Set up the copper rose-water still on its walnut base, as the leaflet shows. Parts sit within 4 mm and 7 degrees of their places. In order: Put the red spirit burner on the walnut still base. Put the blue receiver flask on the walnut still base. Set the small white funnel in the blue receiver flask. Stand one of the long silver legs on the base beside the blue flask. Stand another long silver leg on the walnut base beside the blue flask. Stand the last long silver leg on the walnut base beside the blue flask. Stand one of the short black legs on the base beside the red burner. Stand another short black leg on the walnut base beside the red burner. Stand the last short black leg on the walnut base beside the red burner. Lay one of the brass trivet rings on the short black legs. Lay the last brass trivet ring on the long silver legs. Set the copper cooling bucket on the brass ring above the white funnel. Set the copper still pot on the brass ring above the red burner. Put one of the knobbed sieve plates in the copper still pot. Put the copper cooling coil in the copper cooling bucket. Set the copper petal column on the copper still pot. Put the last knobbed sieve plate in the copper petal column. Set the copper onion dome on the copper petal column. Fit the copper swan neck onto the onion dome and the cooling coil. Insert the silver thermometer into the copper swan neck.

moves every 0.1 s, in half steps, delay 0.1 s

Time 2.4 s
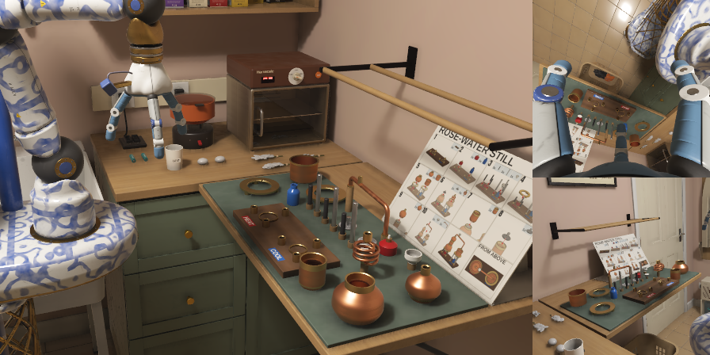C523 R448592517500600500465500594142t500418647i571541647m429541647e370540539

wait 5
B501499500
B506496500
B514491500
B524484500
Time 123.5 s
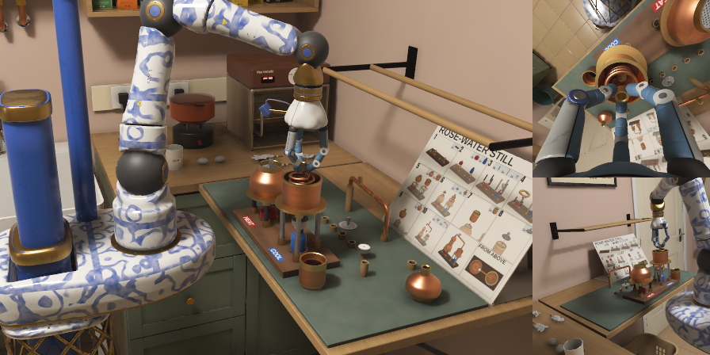C523 R524616548499600499571501571013t500485646i514508646m488507646e448539569

hold
R500500500
hold
Rt500510495i488492494m511493494
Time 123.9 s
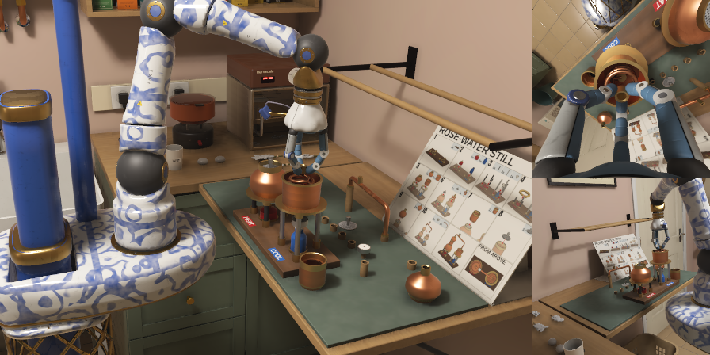C523 R524617548499600499571501571013t500485647i514507646m488507646e448539569

Rt500504498i496497498m504497498
R500498500t500499500i501500500m499500500
Rt500499500i501501500m499501500
Rt500498500i501501500m499501500
Rt500498500i502501500m498501500
R500496500t500494500i505503500m494503500
R500486500t500490500i509506500m490506500
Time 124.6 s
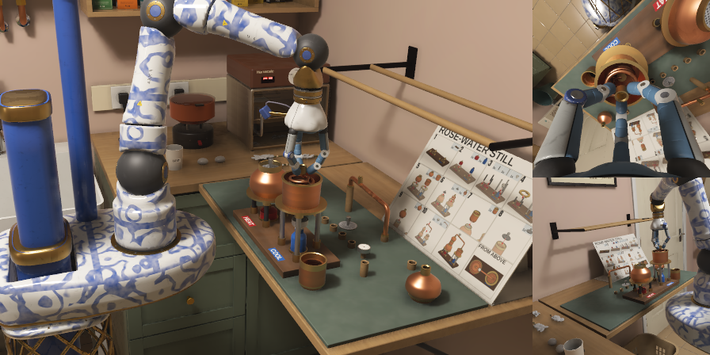C523 R524617548499600499571501571020t500482647i517509647m486509647e448539569

R499474498t500486500i513508500m486508500
R495464493500498500500t500484500i515509500m484509500
R492464486500494500500t500482500i516510500m483509500
R486478465500488500500i510506500
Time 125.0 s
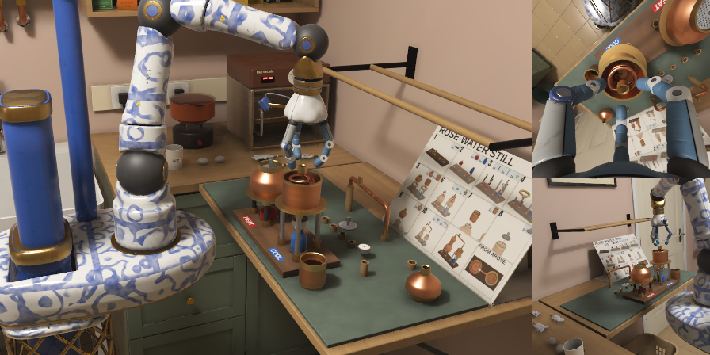C523 R524611547499600499570501572054t500465647i531518647m470518647e447539568

R482498445500480500500
R480518424500470500500
R486534415500464500500
R494554416500464500500
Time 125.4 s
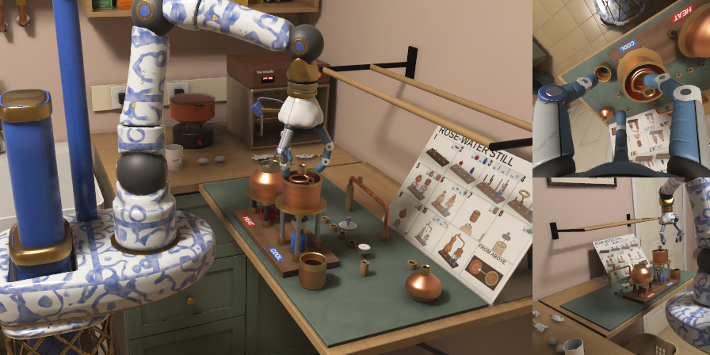C523 R520612534499600500556501583073t500455647i539522647m461522647e445538562

R506568422500466500500
R518580437499466498500e508512342
R527590455499468496500
R536596481497468499500
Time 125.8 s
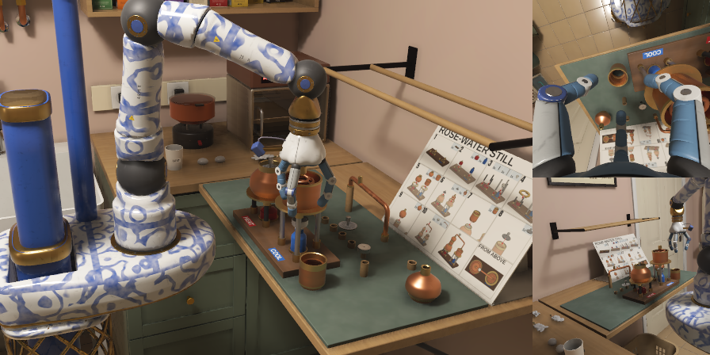C523 R522627519499600500533500594074t500455647i539522647m461522647e446538535

R539596500497470499500
R533586508499478498500
R522572513499488498500
R512550508499494498500e528514484
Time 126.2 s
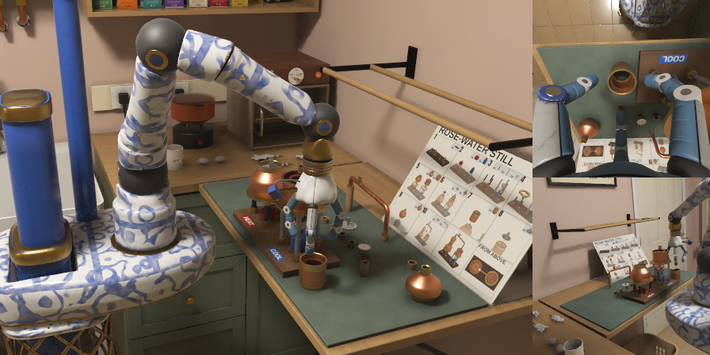C523 R529646518499600500515500599074t500455647i539522647m461522647e456546514

R503532503
R501514502
hold
hold
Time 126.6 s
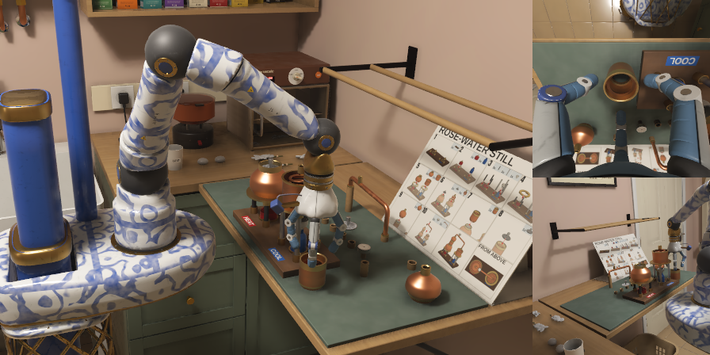C523 R530652519500600500513500599074t500455647i539522647m461522647e461548511

hold
R499514498t500505500i496498500m505498500
R501528497499502498500
R501530497t500506500i496497500m505497500
R500524500t500506500i496497500m505497500
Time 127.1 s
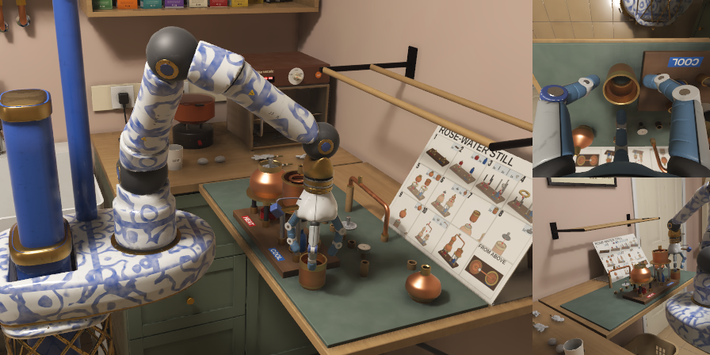C523 R530655519500600500513500599067t500458647i536521647m464521647e462549510

R498514501t500506500i496497500m505497500
Rt500506500i495498500m505497500
R500500500t500506500i495498500m505497500
Rt500502499i499500499m502499499
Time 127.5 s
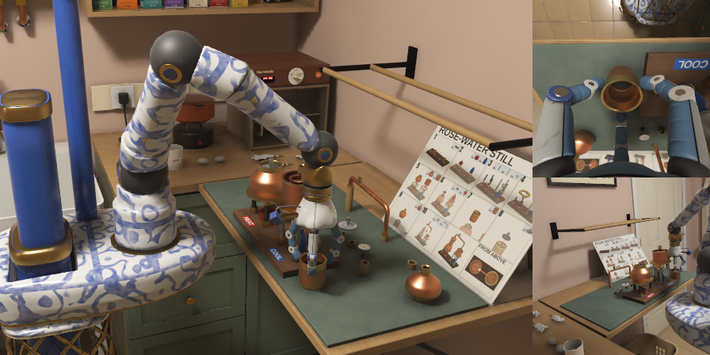C523 R530659519501600500514500599056t500465647i532518647m469518647e463550509

Rt500507497i492495497m509494497
Rt500513495i484490494m516490493
Rt500517494i479488492m521487491
Rt500516495m520488492
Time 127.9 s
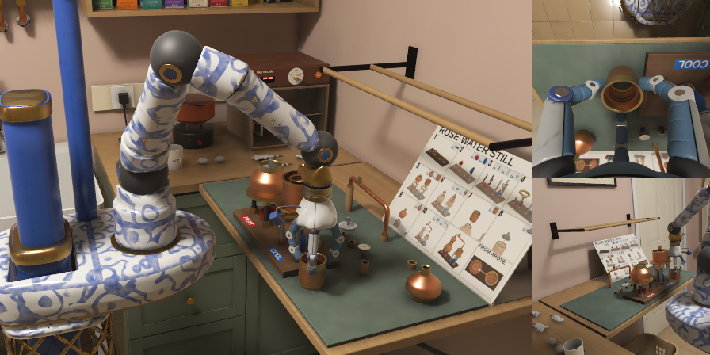C523 R530659519501600500514500599053t500467646i531517646m470518646e463550509

Ri480489493
hold
R500496500
R498484501
R494468500
R478446500
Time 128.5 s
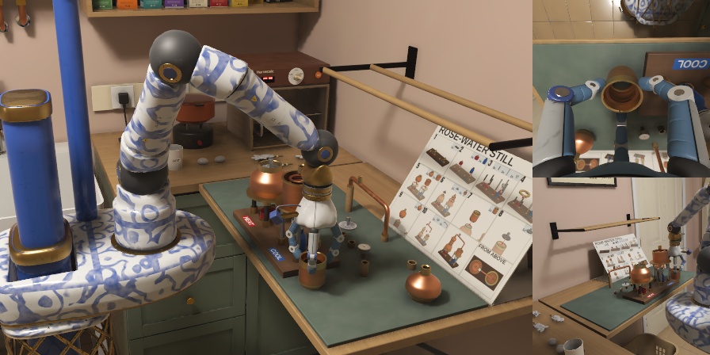C523 R530657519501600499514500599052t500467646i531517646m470518646e462550509

R459428499e438460549
R441420502e423452576
R434422507e424452606
R444440511e450462623
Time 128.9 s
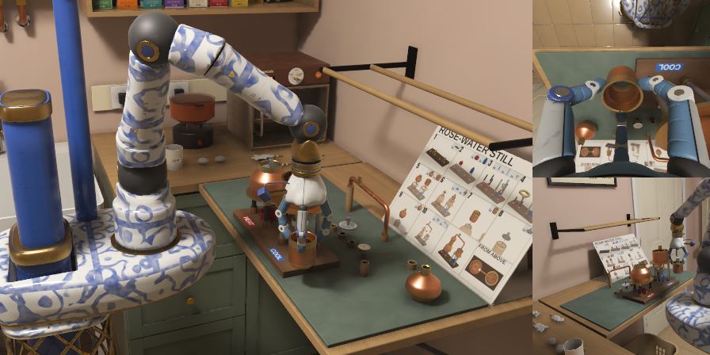C523 R522644519501600499514501599052t500467646i531517646m470518646e450542520

R461462516e467480574
R472470516e458498493
R470466510e446508451
R467462515e444512451
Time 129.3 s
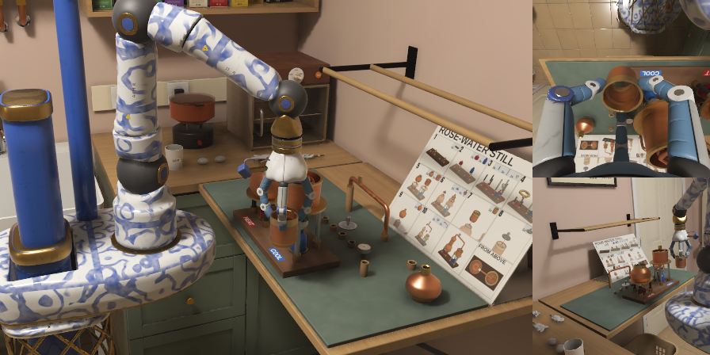C523 R513634522501600499514501599052t500467646i531517646m470518646e439537533

R463450536e438516454
R455436555
R457434571
R469440584
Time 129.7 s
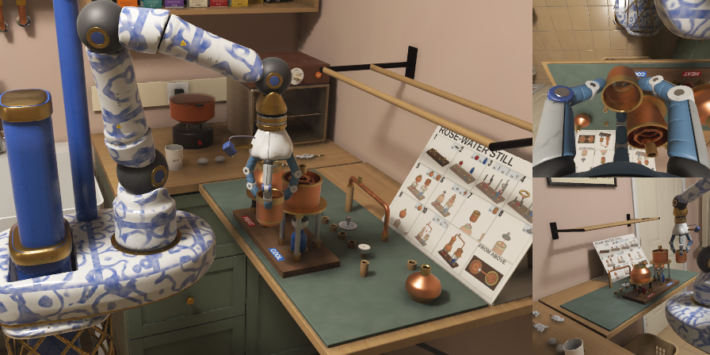C523 R505623529502600499514501599052t500467646i531517646m470518646e426541523

R485450597
R498460602
R508470607
R515478608501500504500
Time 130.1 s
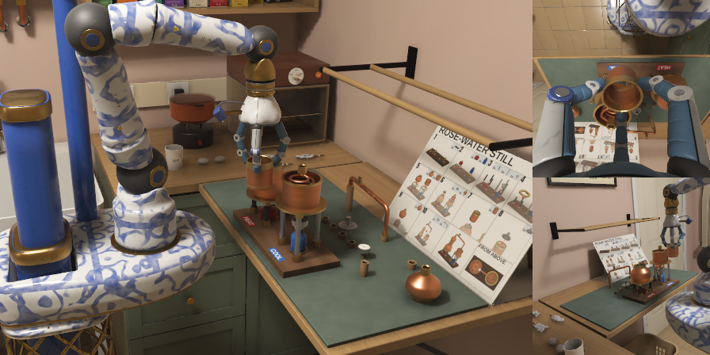C523 R501612547502600498514501599052t500467646i531517646m470518646e423541523

R520484610
R520488610
R520494608
R519502602
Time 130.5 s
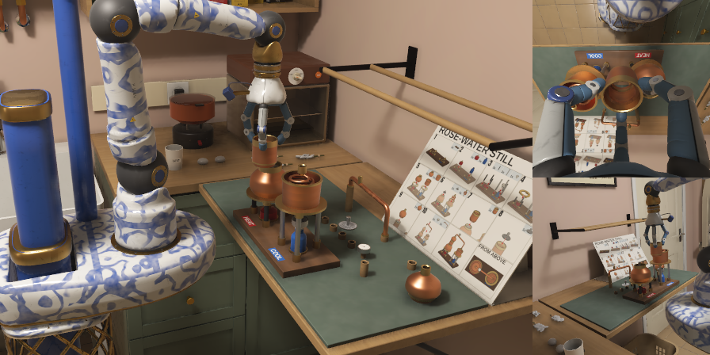C523 R504608570500600498515502599052t500467646i531517646m470518646e432537534

R517514586
R514526561502500499500
R507530534
R503526514
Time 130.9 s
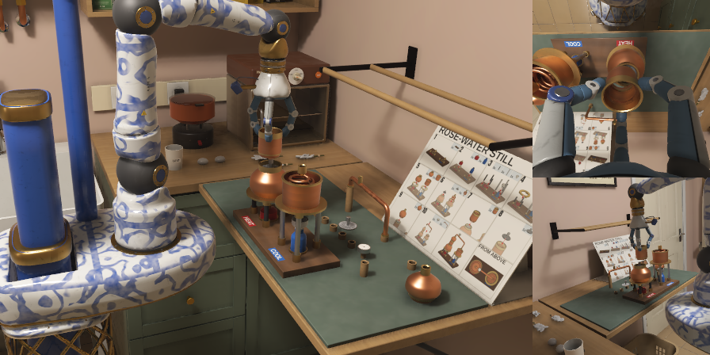C523 R508611588500600498515502599052t500467646i531517646m470518646e439536546

R501516502
hold
hold
Ri480490493
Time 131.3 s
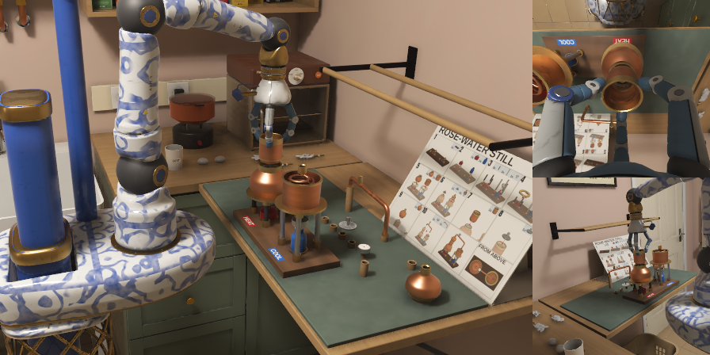C523 R508615589500600499515501599052t500467646i531517646m470518646e440536547

R500500500
R500508500
R500516500502500499500
R500520500
R499518498
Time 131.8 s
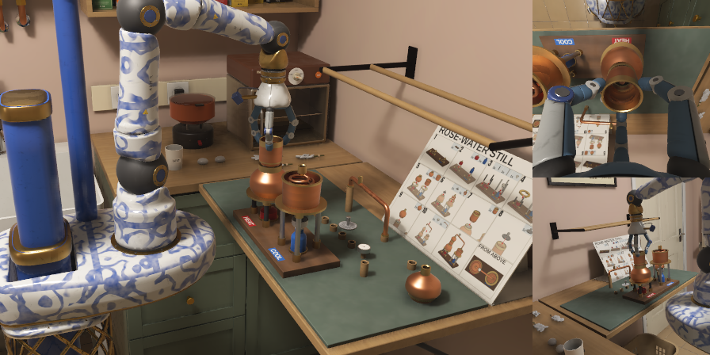C523 R508617589501600499514501599052t500467646i530518646m470518646e440536547

R500510500
hold
R500502500
hold
Rt500512497i485492495m515491495
R500500500t500504499i495497499m505497499
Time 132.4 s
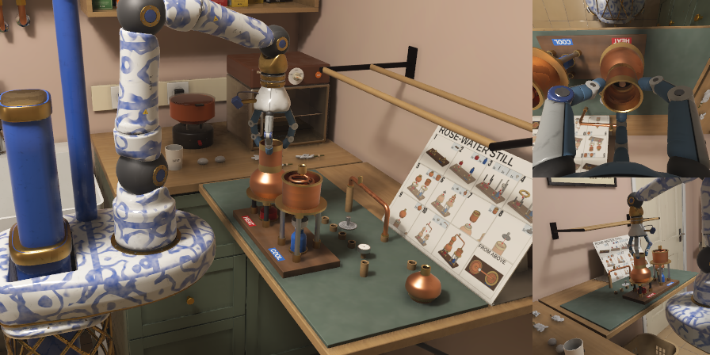C523 R508619589501600500514500599053t500467646i531518646m470518646e441536548

Rt500499500i501500500m499500500
Rt500499500i501501500m499501500
R500500500t500498500i501501500m499501500
Rt500498500i502501500m499501500
R500498500t500493500i505503500m495502500
R500486500t500493500i506503500m494503500
R500474500i504502500
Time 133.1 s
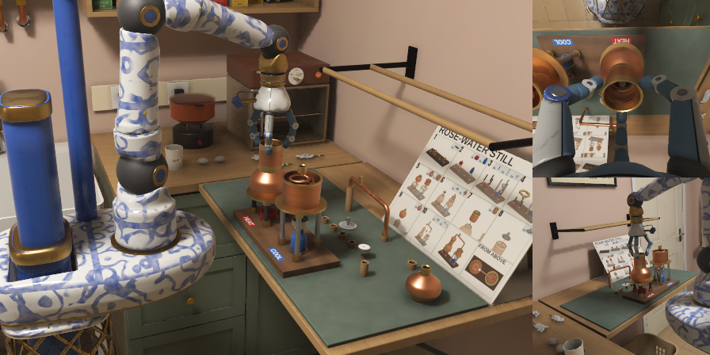C523 R508618589501600499514500599063t500461646i535520646m466520646e441536548

R500472500t500497500
R500476500
R500486500
hold
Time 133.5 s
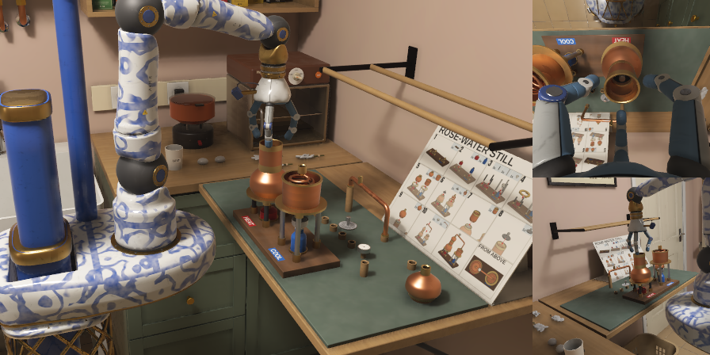C523 R508613589501600500515500599070t500457646i538521646m462522646e440536547

hold
hold
R506488500500502500500t500505500i495498500m505497500
R515478500500506500500t500511500i491495500m509494500
R531480503502514499500t500512500i490494500m510494500
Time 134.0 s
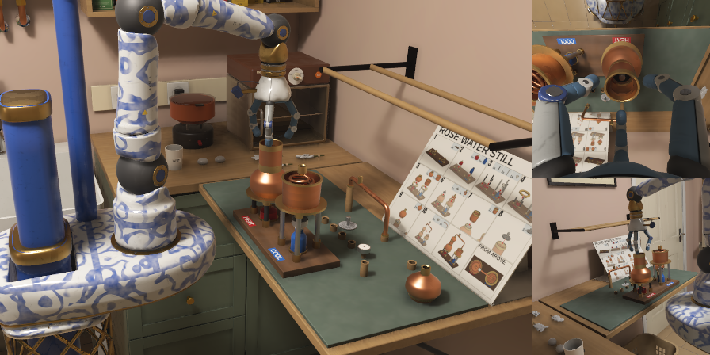C523 R508612589501600500515500599069t500458646i537521646m463521646e440536547

R545490506502522499500t500512500i490494500m510494500
R563502507502530499500t500512500i490494500m510494500
R576516506501536497500t500505500i496498500m504498500
R578532506501538497500t500505498i494497498m506497498
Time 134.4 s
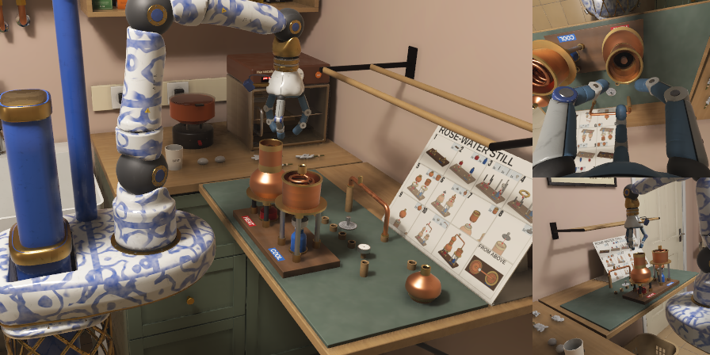C523 R518610590501600500530499595040t500473647i525514646m475514647e445537554

R574546503503538497500t500502500i499499500m502499500
R566562497503540497500t500503501i497498501m503498501e546518551
R558572494503540497500m502499501e543520548
R546580490503538497500t500502499i497498499m503498499
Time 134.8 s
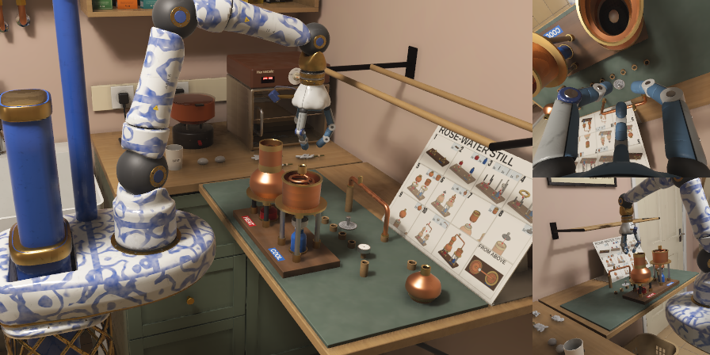C523 R533619591502600501556498583031t500478646i521512646m479512646e456540566

R540586486503538497500t500500499i498499500m502499500
R542590486503538497500
R548588490503538497500t500499501
R559584496503540497500
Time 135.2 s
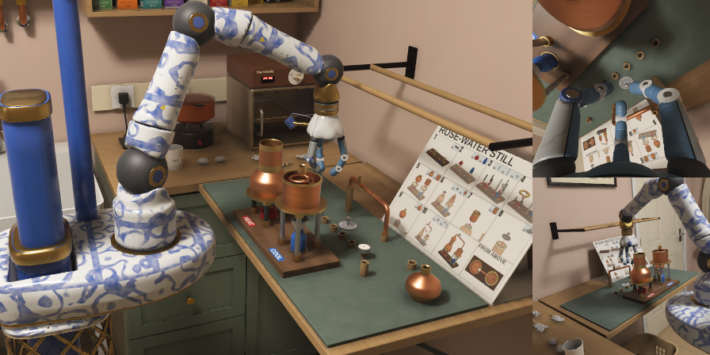C523 R543637589504600502576496564027t500479646i519511647m482511647e466545574

R566578499503538497500
R561570502501530497500
R546562503501520497500
R527548502501512497500
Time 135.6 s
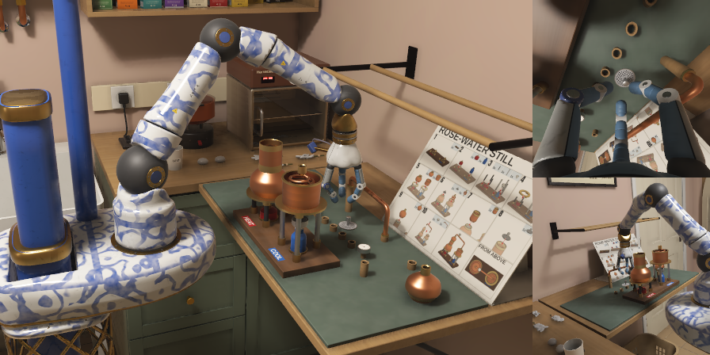C523 R556654588505600502591494542027t500478647i519511647m482511647e479556582

R511532500
R501516502
hold
hold
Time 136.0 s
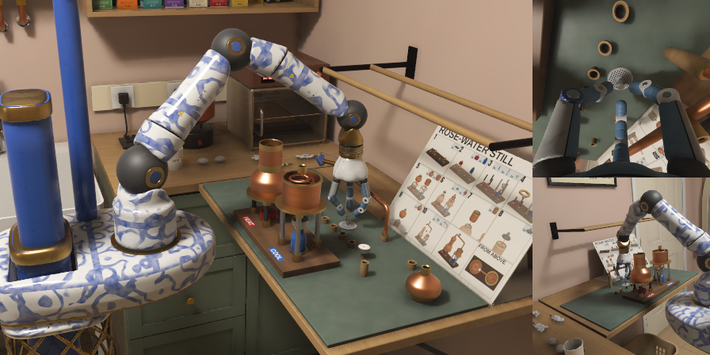C523 R560661588506600502593493537027t500478647i519511647m482511647e484560584

hold
R499510498t500506500i495497500m505497500
R498522501
R498524501t500506500i495497500m505497500
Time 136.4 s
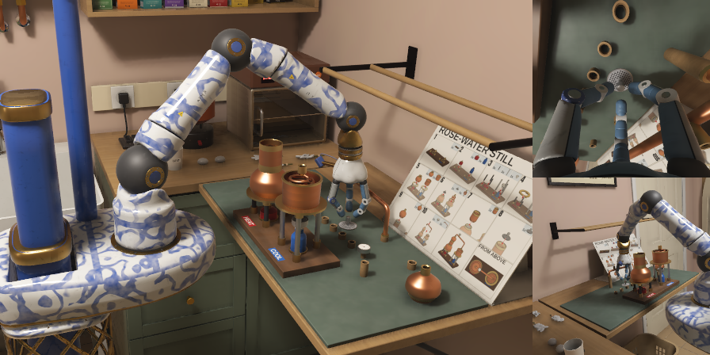C523 R559663588507600502593493537022t500481647i517510647m484509647e484560584

R500520500t500506500i495497500m505497500e504510509
R500512500t500506500i495497500m505497500
Rt500506500i495497500m505497500
Rt500503499i496498498m504498498
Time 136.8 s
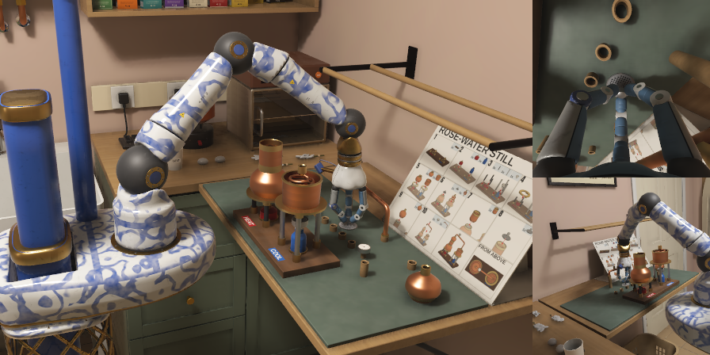C523 R559666589507600502593493537010t500488647i512507647m488507648e485562585

Rt500507496i491495494m510494494
R500498500t500512492i485491489m516491489
R497486499t500513492i483490489m517490488
R493468499
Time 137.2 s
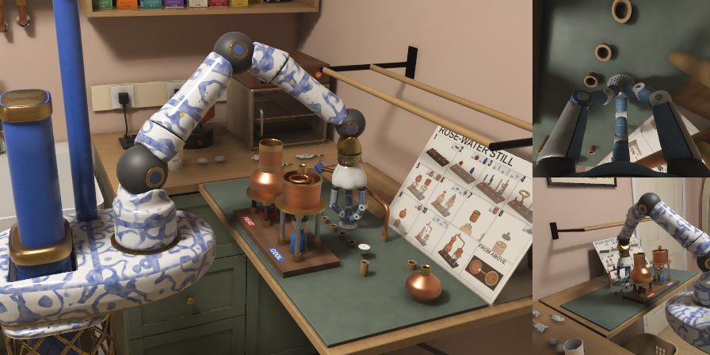C523 R559666589507600502593493537007t500489646i511506646m490506647e485562585

R477446496i484491490m516491490
R459428495
R444416494
R438412497
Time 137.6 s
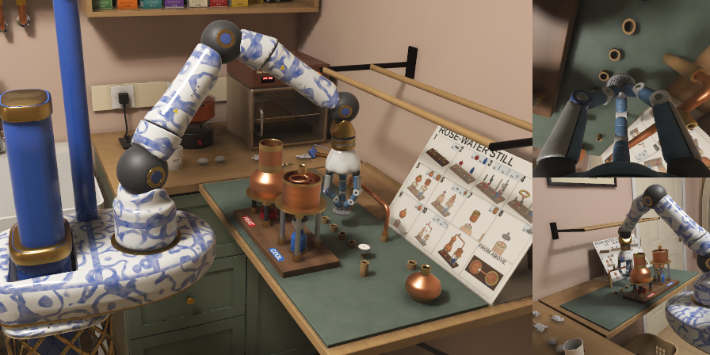C523 R553654588507600502593493537007t500489646i511506646m490506646e478555582

R441408498
R444406499
R448404499499500503500
R451402502
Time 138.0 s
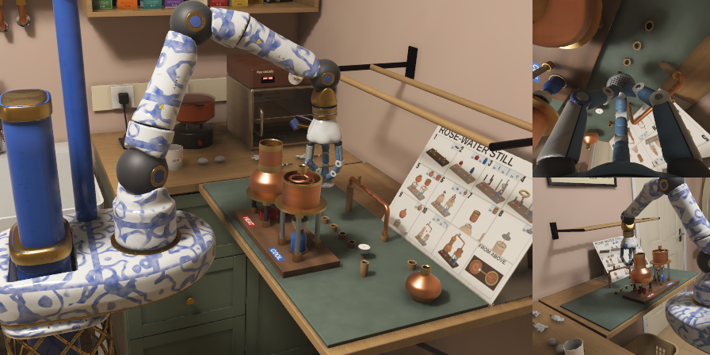C523 R541634588507600502592492537007t500489646i511506646m490506646e463544574

R451402502
R447404502497500503500
R436410502
R427420506
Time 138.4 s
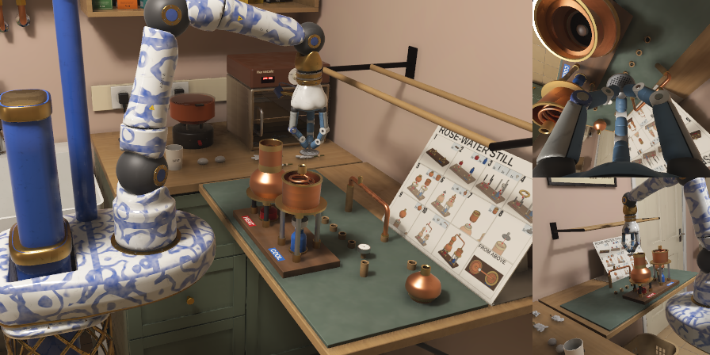C523 R530614588507600501592493538007t500489646i511506646m490506646e451538562

R416440506i483492490
R414462506
R427490506
R446512504499500503500
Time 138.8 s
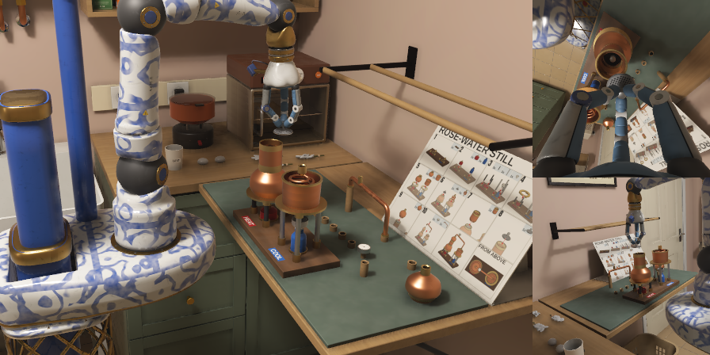C523 R513603589507600501592493538007t500489646i511506646m490506646e441536546

R469524504
R487524501e503500490
R498514501
hold
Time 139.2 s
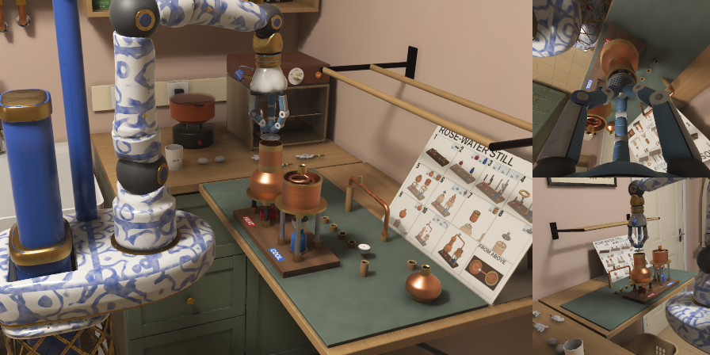C523 R507607589506600501592494538007t500489646i511506646m490506646e439536540

hold
hold
R502508499
R503516501498500501500
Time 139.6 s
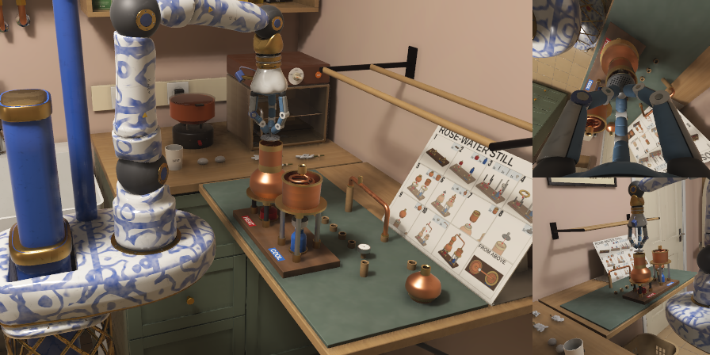C523 R507608589506600501592494538007t500489646i511506646m490506646e439536540

R503520501
R503522501
R500520500
R500516500
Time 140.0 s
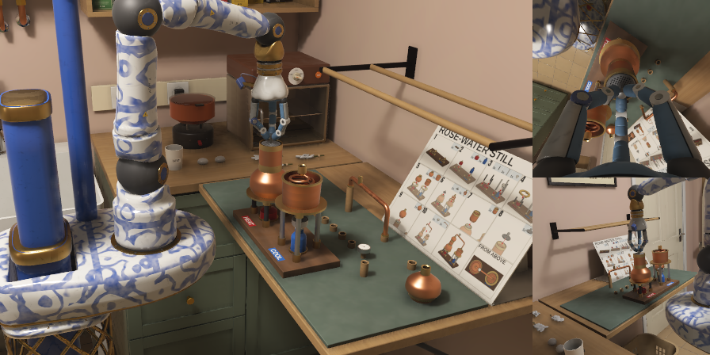C523 R508612590505600500593495538007t500489646i511506646m490506646e440536542

R500508500
hold
hold
Rt500506497i491496495m508495495
R500498500t500500499i499500500m501500500
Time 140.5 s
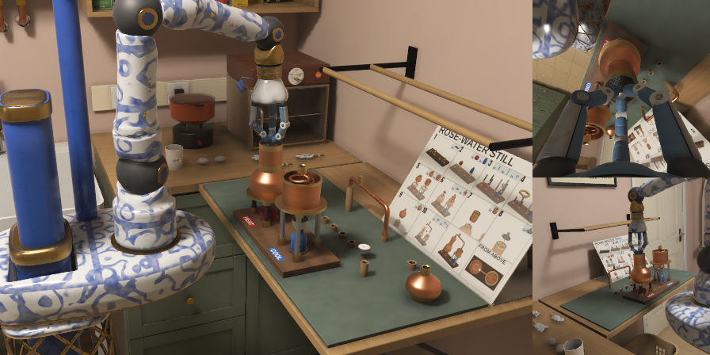C523 R508614590505600500593495538007t500489646i511506646m490506646e440536542

Rt500499500i501500500m499500500
Rt500499500i501501500m499501500
Rt500498500i502501500m499501500
R500498500t500498500i502501500m498501500
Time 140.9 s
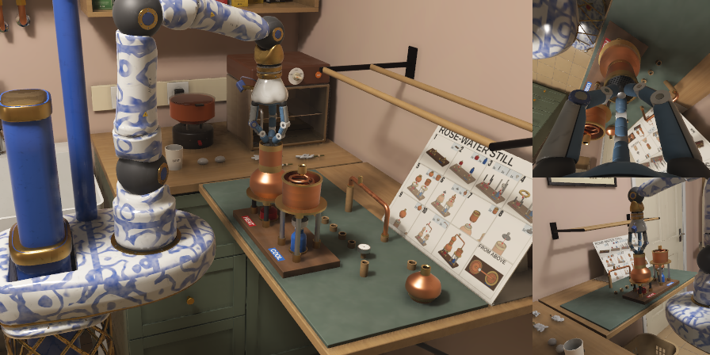C523 R508614590505600500592495538011t500487646i512507647m488507647e440536542

R500490500t500496500i504502500m496502500
R500480500t500496500i503502500
R500478500
R500482500
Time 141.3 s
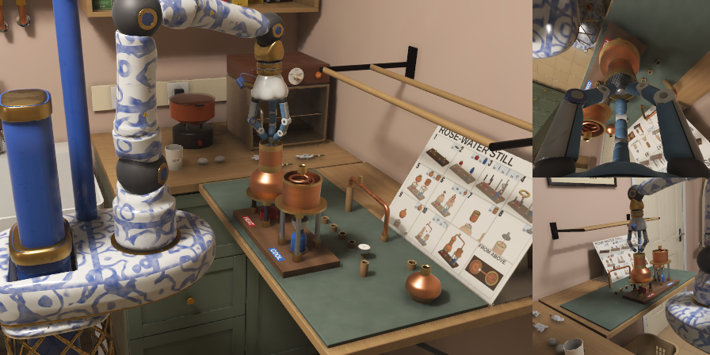C523 R508611590505600500592495538019t500483646i516509647m485509647e440536542

R500490500
hold
hold
R508492493t500497501i502501500m498501500
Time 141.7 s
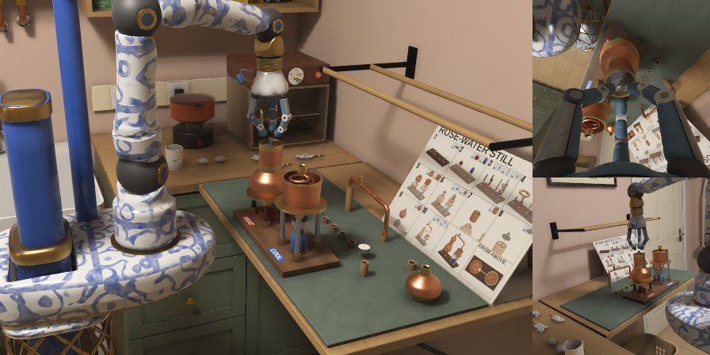C523 R508609590505600500592495538021t500482646i516509647m484509647e439536542

R519484484t500492501i507504500m493504500
R539488469t500486500i512507500m488507500
R559494455499500498500t500484500i515509500m485509500
R574502442t500483500i516509500m484509500
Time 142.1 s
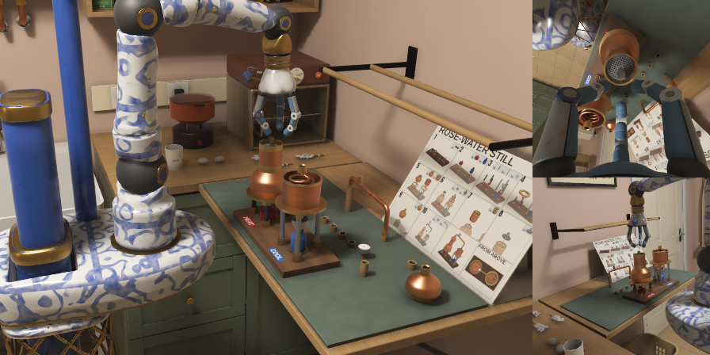C523 R514607585505600500593495538040t500471647i524514647m476514647e440536543

R582508435499500496500t500482500i516509500m484509500
R585512432t500482500i516509500m484509500
R585512432499500496500t500486499i513508499m487507499
R582514431499500496500
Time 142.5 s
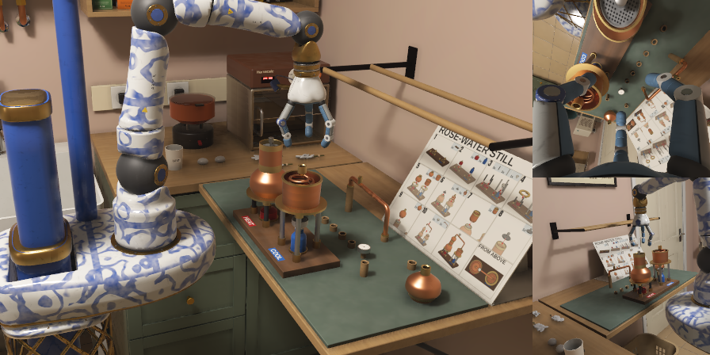C523 R531609571506600500592494538084t500449647i543525647m457525647e446537553

R581516429499500496500i504502500
R579520428499500496500t500499500
R576524427499500496500e574530533
R574530425498502494500
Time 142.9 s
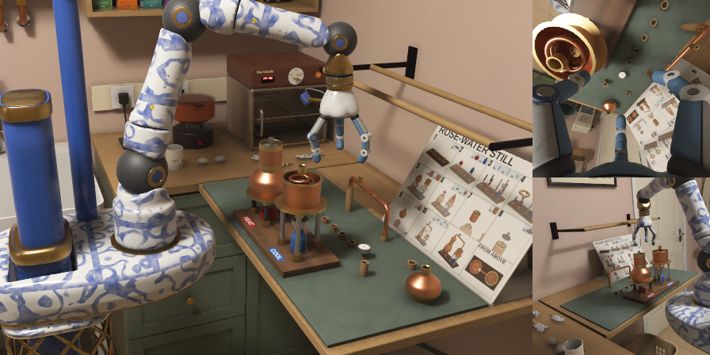C523 R548612556508600499592493538096t500444646i549528647m451528646e460541564

R571536424
R565542425500500496500
R562548424500500496500
R560550424
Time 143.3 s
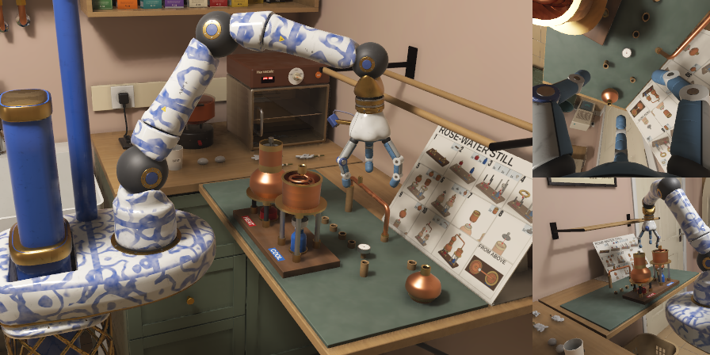C523 R562620540510600499592492537096t500444646i549528647m451528646e477548566

R560550424499500496500
R560552424
R559552427500500496500
R559554427500500494500e562558460
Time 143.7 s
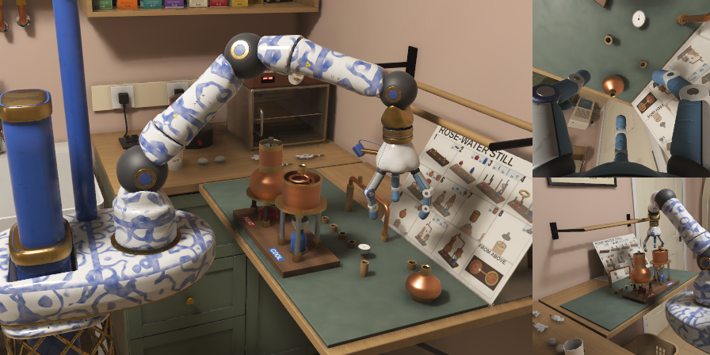C523 R575631524510599498592491538096t500444646i549528647m451528646e493558560

R555554428
R546554443
R533552459
R518544480
